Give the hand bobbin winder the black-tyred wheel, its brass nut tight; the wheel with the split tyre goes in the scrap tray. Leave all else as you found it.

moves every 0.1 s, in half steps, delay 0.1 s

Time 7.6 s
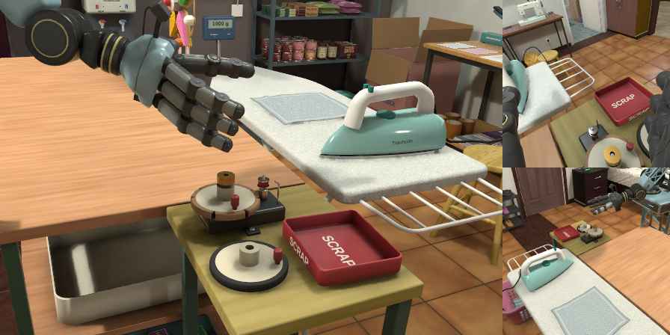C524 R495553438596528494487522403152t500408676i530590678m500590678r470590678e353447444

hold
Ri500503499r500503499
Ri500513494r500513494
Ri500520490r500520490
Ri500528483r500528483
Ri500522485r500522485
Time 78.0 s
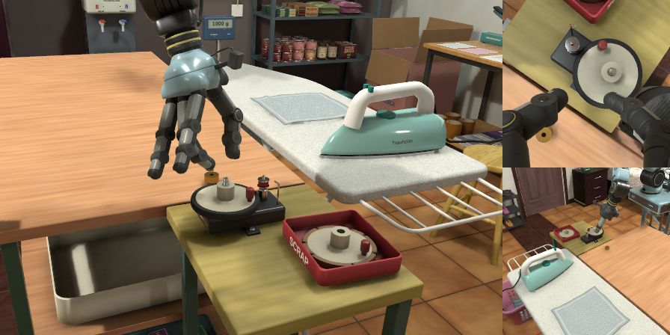C524 R489581448527592474434498425042t500466676i530622659m500531678r470622660e430440389

R495500546518566515500i500503497
R497500546521568511500r500504496e522522515
R495500546523572509500e514514514
R495502548525572508500
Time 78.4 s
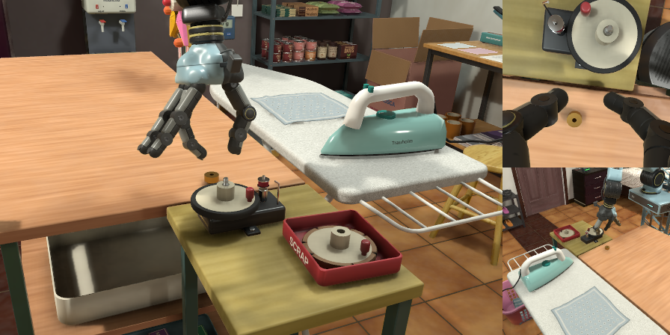C524 R487581458507597479406499465042t500466676i530622659m500531678r470622660e435445392

R495510548526574504500
R493520547526574500500
R492536541523566497500
R493554531519552497500
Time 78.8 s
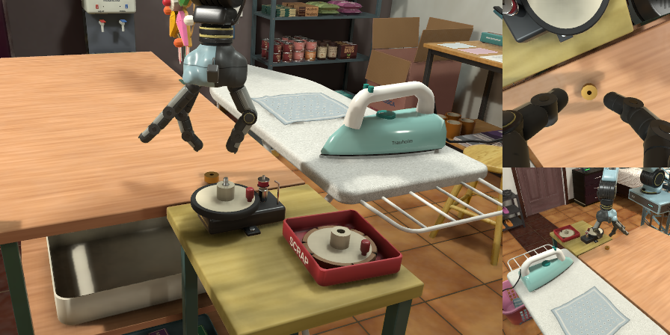C524 R486584467499600493401500511042t500466676i530622659m500531678r470622660e436446393

R497556518513532496500
R497546508
R498526500502502498500
hold
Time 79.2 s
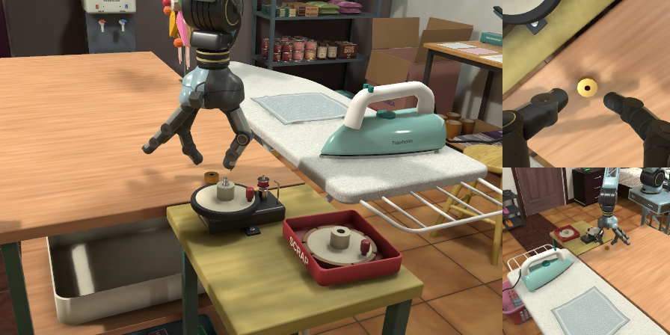C524 R485594471500600500405500530042t500466676i530622659m500531678r470622660e438449397

hold
hold
R500510500500502500500t500501499i500503497r500503497
R498518500t500502499m500499500
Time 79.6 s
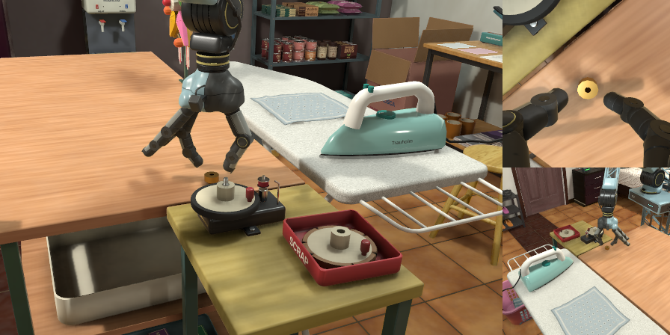C524 R485595471500600500405500530042t500466676i530622659m500531678r470621660e439449397

R496524497500504500500t500507498i500501499m500491498r500501499
R496524497500504500500t500503500i500503497m500498500r500504497
R498522498500504500500t500504501m500496501
R498518498t500503501m500498501
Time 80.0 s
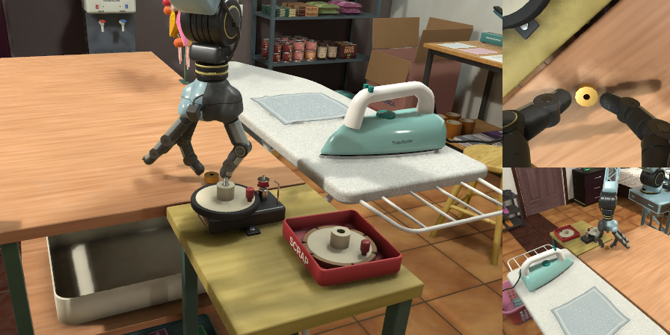C524 R484599470500600500405500533033t500470675i530621660m500527677r470622660e440451399

R498508498500502500500t500504501m500496501
Rt500505500m500495500
Rt500505500m500495500
Rt500505500m500494500
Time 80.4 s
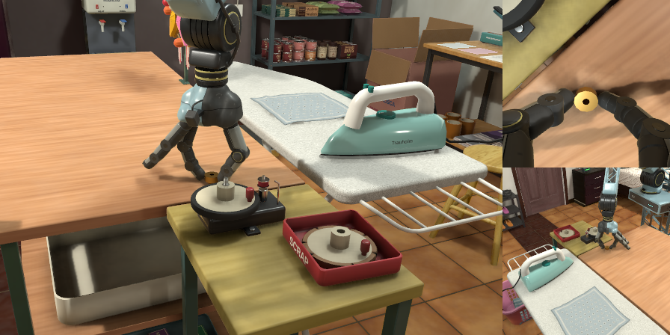C524 R484601470500600500406500534026t500474676i530621660m500523678r470625657e441452399

Rt500504499i500503497m500493498r500499501
Rt500511496i500500499m500482493r500495504
Rt500518492i500496503m500473487r500493506
Rt500519492i500494505m500472487r500492506
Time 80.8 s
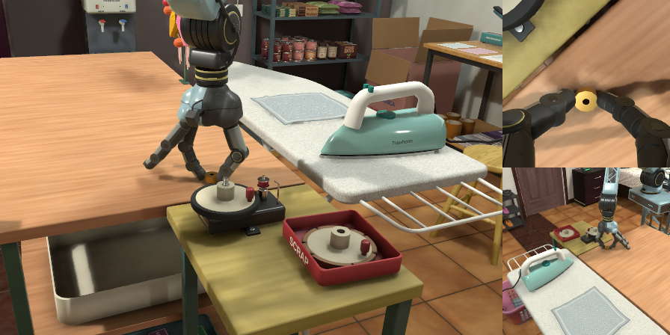C524 R484601470500600500406500534022t500476676i530618663m500521678r470622659e441452399

R500496500t500519492i500495504m500471487r500492506
R500486500i500496503r500492506
R500470500i500496502r500492505
R500448500i500497502r500492505
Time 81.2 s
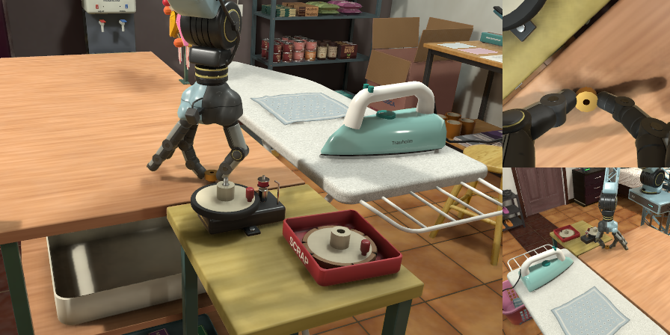C524 R484598470500600500406500534021t500477675i530610669m500521678r470611668e440450398

R501430496500496500500i500498501r500492505
R505416479500482500500i500495503r500492505
R510414457500466500500i500496503r500492505
R519436430500446500500i500496503r500493503
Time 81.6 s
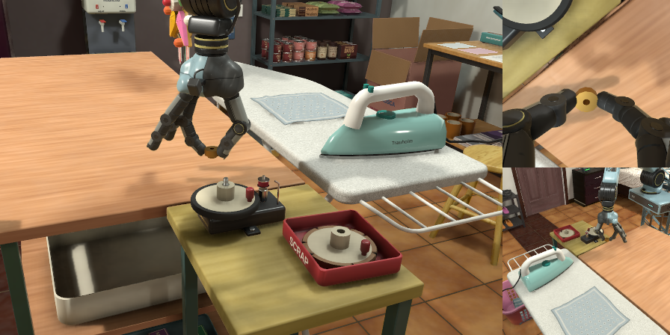C524 R485585468501600500403501526021t500477675i530606671m500521678r470602673e435445393

R523462412500432502500
R527486403500422502500i500502498r500497501
R525494399500420500500r500498501
R522500406500426500500
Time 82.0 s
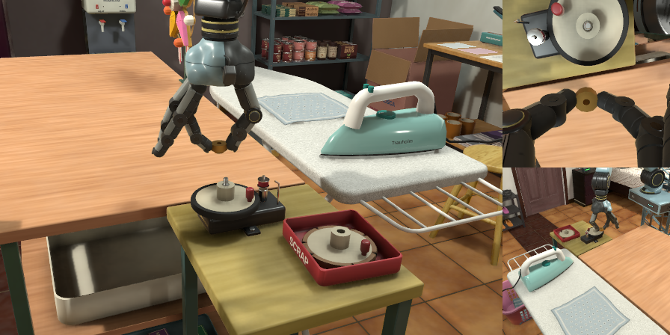C524 R489577450500600500403500477021t500477675i530604673m500521678r470596675e434440377

R521500416498434500500
R515502438498450500500
R510504459500466500500
R505502481500484500500e508508477
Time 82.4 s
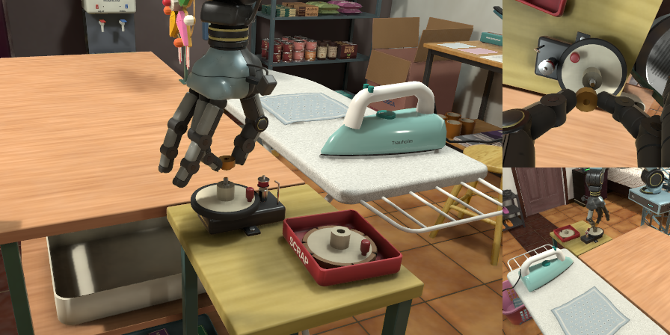C524 R493578434500600500422501437021t500477675i530602674m500521678r470595676e435440361

hold
hold
hold
R498502498
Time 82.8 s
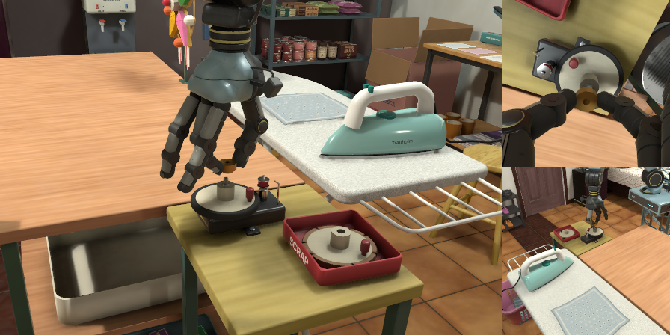C524 R493578433500600500424500436021t500477675i530602674m500521678r470595676e435441360

R499506496e507504493
R497508493e512508486
R499510496e514510486
R498510498e514512488
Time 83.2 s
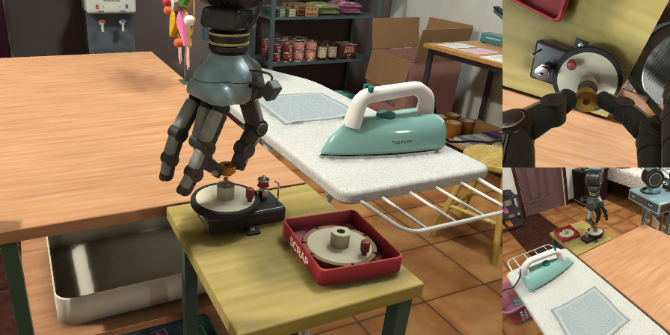C524 R493579432500600500423500436021t500477675i530602674m500521678r470595676e436441358

R500508500e511510494
R500508500e506506499
R500508500e506504503
R500510500e506504503
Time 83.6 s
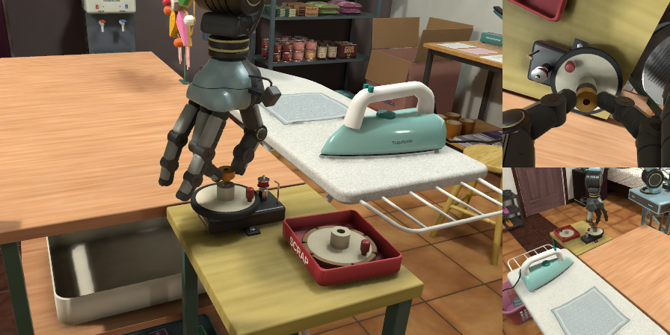C524 R493581432500600500423500436021t500477675i530602674m500521678r470595676e438443357

R500510500e506504503
R500508500e504504503
R500500500
hold
hold
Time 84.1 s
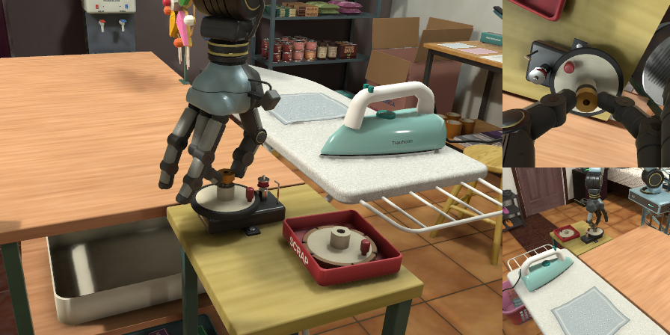C524 R493582432500600500423500436021t500477675i530602674m500521678r470595676e439443357

hold
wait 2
R502500500500508500500
R502500500500520500500
R500500500500540500500
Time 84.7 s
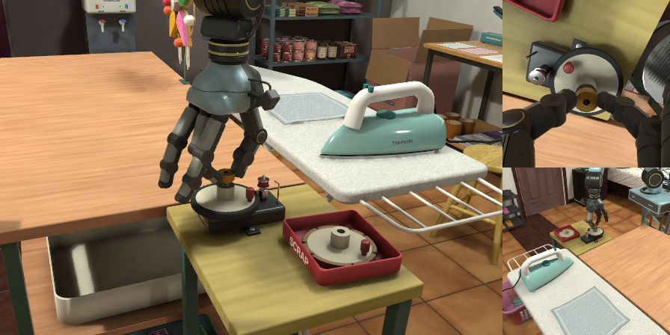C524 R493582432500600500421500438021t500477675i530602674m500521678r470595676e439443357

R500500500500560500500
R502500500500582500500
R502500500500596500500
R502500500500602498500
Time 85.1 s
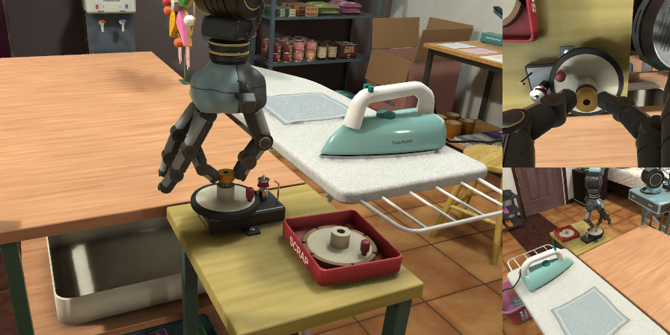C524 R493582432499600500401499490021t500477675i530602674m500522678r470595676e435440364

R502500500500604498500
R502500500500604498500
R502500500500602500500
R504500501500600500500
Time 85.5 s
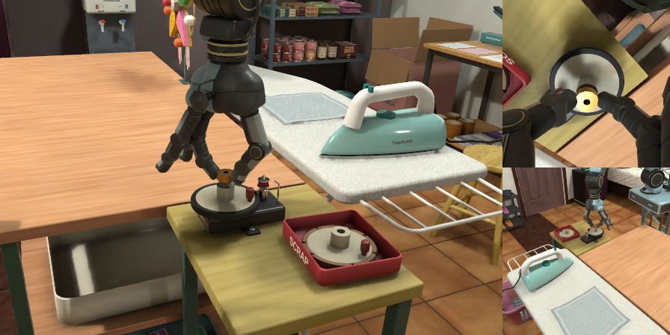C524 R493582432500600500414500552021t500477675i530602674m500522678r470595676e431438370

R504500501500600500500
R504500501500600498500
R504500499500600498500
R504500499500600500500
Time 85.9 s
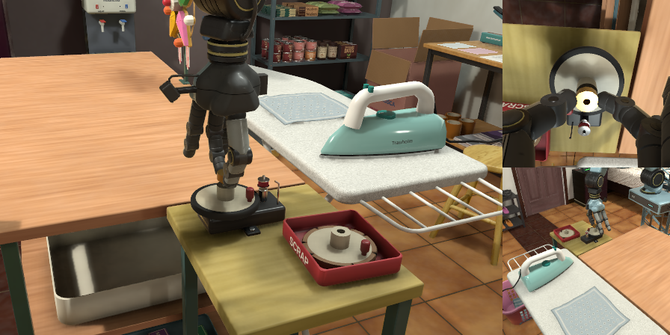C524 R492582432500600500469500595021t500477675i530602674m500522678r470595676e427436377

R504500499500600500500
R506500499500600500500
R504500499498600500500
R505500497498600500500
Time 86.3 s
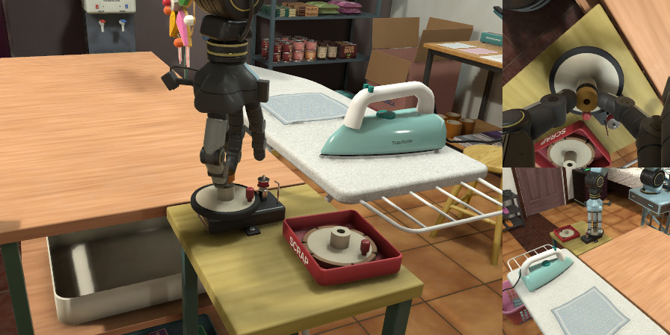C524 R492582432500600501538500592021t500477675i530602674m500521678r470595676e423435384

R505500497500600500500
R505500497500600498500
R505502495500600500500
R505500495498600500500
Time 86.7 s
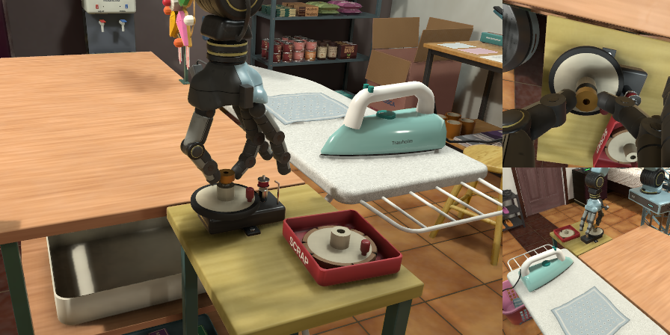C524 R492582433500600501593500537021t500477675i530602674m500521678r470595676e419434392

R505500495500600500500
R503502494500600500500
R503500494500600500500
R503502494500600500500
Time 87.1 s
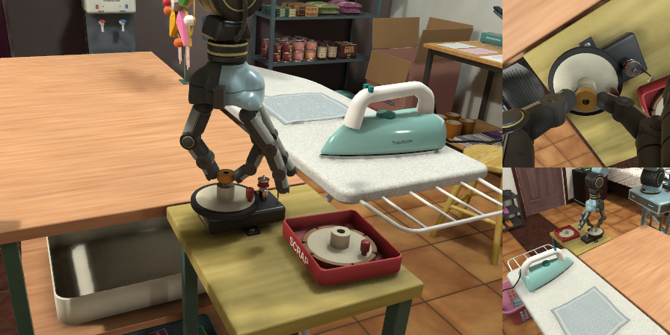C524 R493582433500600501595500467021t500476675i530602674m500521678r470595676e415434398

R501502494500600500500
R501500494500600500500
R501502494500600502500
R501502494500600502500
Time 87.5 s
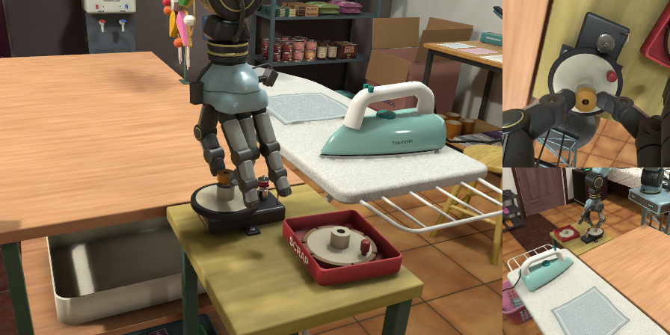C524 R493582433500600501558500418021t500476675i530602674m500520678r470595676e413435403

R501500494500600500500
R501500496498600500500
R501502496498600500500
R501502496500600500500
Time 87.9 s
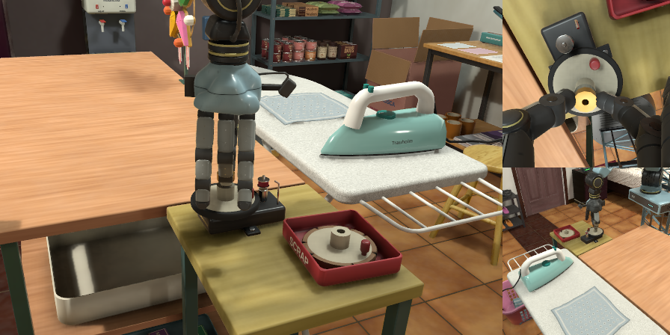C524 R493582432500600500490500400021t500476675i530602674m500520677r470595676e410436410

R501500496500598500500
R501500496500592500500
R500502498500580500500t500515495i500505497m500478491
R500502498500558500500t500505499i500502499m500492498
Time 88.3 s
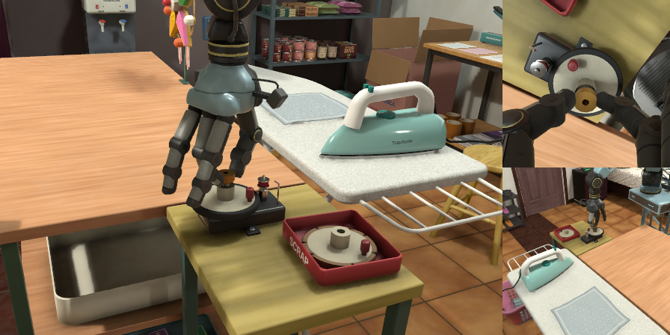C524 R493582432500600500426500433021t500476675i530602674m500520677r470595676e406439419

R502500498500536500500t500499500i500501500m500499500
R502502498500518500500i500499500m500501500
Rt500499500
R500502498t500499500
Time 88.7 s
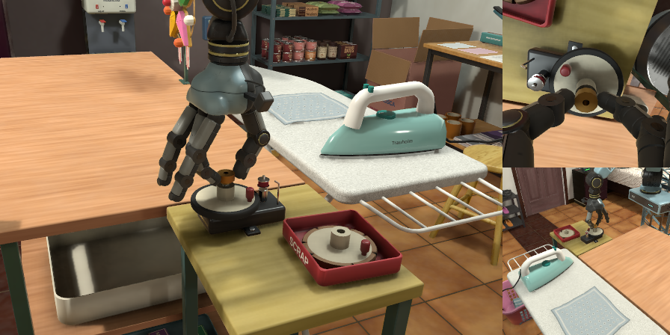C524 R493582432500600500415500447025t500474676i530601674m500523678r470595676e405439421

Rt500497500i500505497m500503500r500505497
Rt500493500i500511493m500506500r500513493
Rt500493500i500515490m500507500r500517491
R500500500500498500500t500496500i500515490m500504500r500516490
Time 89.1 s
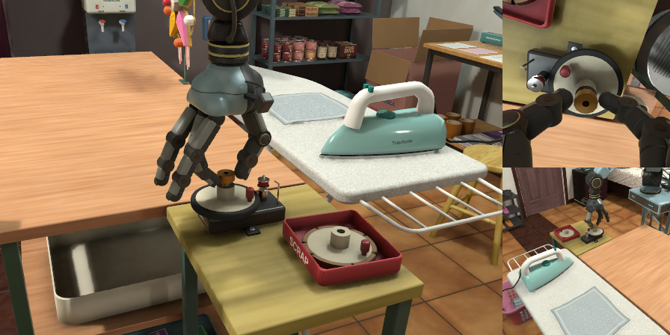C524 R493583432500600500415500447035t500469676i530611668m500528678r470606670e405439421

R500500500500480500500t500499500i500512490r500515489
R500500500498458500500t500501500i500508493r500512491
R500498500500432500500r500509493
R500498500500412500500
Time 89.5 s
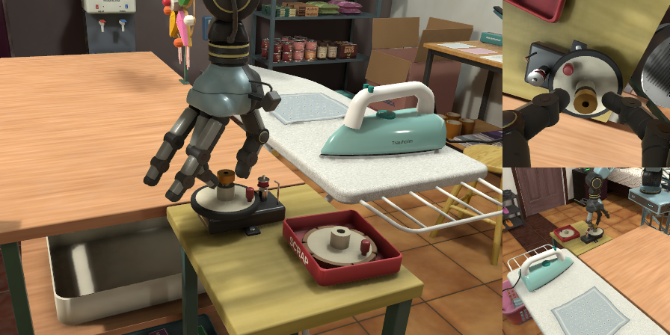C524 R493583432500600500433500426038t500468676i530619662m500529678r470623658e406438418

R500498498500402500500i500505496r500501499
R500500500500400500500r500502498
R500500502500400500500i500505496r500503497
R500500500500400500500i500502498
